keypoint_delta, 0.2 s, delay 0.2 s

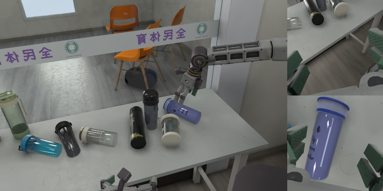R 175 647 975, -20 97 14, 67 4 74, 101. L -53 576 429, 24 54 81, 97 -14 -19, 112. Camera 751, -2 54 84, 100 4 0

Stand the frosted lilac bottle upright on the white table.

R478500499553509454551507456 L500500500500500500500500500
